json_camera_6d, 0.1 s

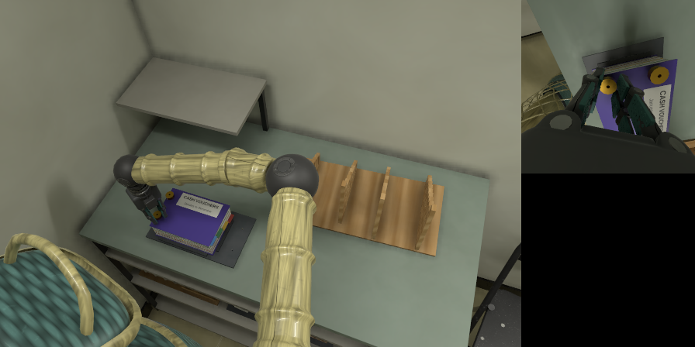R -331 125 1330, 11 58 81, 79 -55 29, 24. Base. Camera 1213, -11 -58 -80
{"arm": {"position": [-0.331, 0.125, 1.330], "rotation": [-0.610, -0.605, 0.512, 0.786, -0.548, 0.288], "gripper": 0.024}, "base": [0.000, 0.000, 0.000]}

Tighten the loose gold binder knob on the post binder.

{"arm": {"position": [-0.331, 0.125, 1.330], "rotation": [-0.211, -0.777, 0.593, 0.972, -0.233, 0.041], "gripper": 0.019}, "base": [0.000, 0.000, 0.000]}
